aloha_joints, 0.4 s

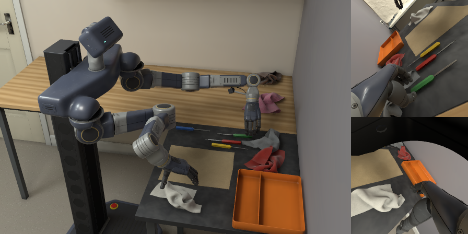R joints -34 86 77 113 -54 -115 -101, 440 -240 142, 0 0 -100, 82 57 0, 96, tips 15 -12 123, 21 106 124, 4 106 125, -13 107 122, -28 104 102. L joints 32 78 -56 24 91 -92 -96, 629 313 44, 7 1 -100, -11 99 0, 28, tips 15 -26 124, 21 -69 125, 4 -70 126, -12 -71 122, -27 -73 109. Torso joints 464. Base. Camera 761 -1295 1129, -25 81 -54, 96 29 -1
[0.558, 1.362, -0.979, 0.425, 1.592, -1.603, -1.668, 0.30, 0.015, -0.026, 0.124, 0.021, -0.069, 0.125, 0.004, -0.070, 0.126, -0.012, -0.071, 0.122, -0.027, -0.073, 0.109, -0.590, 1.503, 1.338, 1.981, -0.945, -2.013, -1.768, 1.00, 0.015, -0.012, 0.123, 0.021, 0.106, 0.124, 0.004, 0.106, 0.125, -0.013, 0.107, 0.122, -0.028, 0.104, 0.102, 0.464, 0.000, 0.000, 0.000]

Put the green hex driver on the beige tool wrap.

[0.546, 1.338, -0.975, 0.395, 1.580, -1.577, -1.702, 0.33, 0.015, -0.024, 0.124, 0.021, -0.070, 0.126, 0.004, -0.071, 0.126, -0.012, -0.071, 0.122, -0.027, -0.073, 0.109, -0.590, 1.504, 1.338, 1.981, -0.945, -2.013, -1.768, 1.00, 0.015, -0.012, 0.123, 0.021, 0.106, 0.124, 0.004, 0.106, 0.125, -0.013, 0.107, 0.122, -0.028, 0.104, 0.102, 0.464, 0.000, 0.000, 0.000]
